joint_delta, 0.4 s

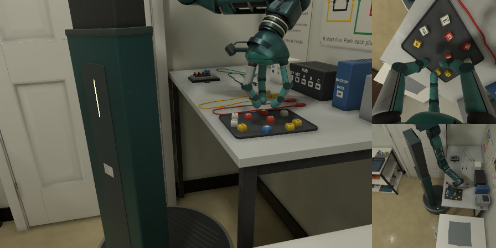R joints 80 12 76 -35 -108 -64, 79 -340 73, 1 -1 -100, 93 -36 2, 28, tips 0 -22 152, 19 11 153, -19 11 153. Torso joints 837. Base. Camera -521 -652 269, 67 65 -36, 68 -73 -4

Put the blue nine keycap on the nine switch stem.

R531551365497578527501t500500500i500500500m500500500 B500500500
